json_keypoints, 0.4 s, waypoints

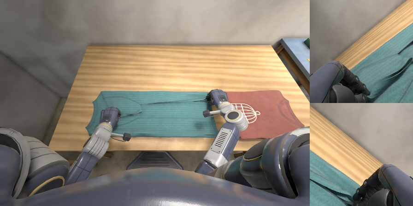R 448 -308 827, 40 0 -92, 92 0 40, 0, tips 15 38 123, 22 48 125, 4 46 125, -13 47 121, -27 48 110. L 343 194 828, 36 0 -93, -93 0 -36, 0, tips 14 -45 124, 22 -53 126, 5 -49 125, -13 -47 121, -28 -49 109. Base. Head 0 62. Camera 96 0 1434, 47 0 -88, 0 -100 0
{"right": {"points": [400.7, -307.9, 936.8, 438.9, -307.8, 822.6, 457.3, -307.8, 830.5], "thumb": [14.9, 37.9, 123.2], "index": [21.9, 48.5, 125.0], "middle": [3.8, 46.0, 125.1], "ring": [-12.6, 46.9, 121.2], "little": [-27.1, 48.4, 109.6]}, "left": {"points": [299.6, 194.1, 939.6, 334.0, 194.3, 824.2, 352.6, 194.3, 831.4], "thumb": [13.8, -45.4, 123.7], "index": [21.7, -52.8, 126.3], "middle": [4.6, -49.1, 124.5], "ring": [-12.6, -47.0, 121.4], "little": [-27.7, -48.9, 109.3]}, "base": [0.0, 0.0, 0.000], "head": [-0.001, 1.080]}

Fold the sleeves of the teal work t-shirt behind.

{"right": {"points": [380.8, -307.5, 935.0, 423.9, -307.7, 822.6, 441.9, -307.7, 831.3], "thumb": [19.1, 68.3, 107.6], "index": [18.5, 29.7, 115.4], "middle": [5.3, 37.0, 119.8], "ring": [-12.6, 47.2, 121.2], "little": [-27.0, 48.4, 109.6]}, "left": {"points": [291.2, 194.5, 938.1, 328.4, 194.6, 823.6, 346.9, 194.6, 831.3], "thumb": [19.5, -78.0, 104.9], "index": [19.0, -31.1, 115.5], "middle": [5.2, -41.6, 119.7], "ring": [-12.6, -46.7, 121.3], "little": [-27.5, -49.2, 109.3]}, "base": [-0.1, 0.0, 0.000]}
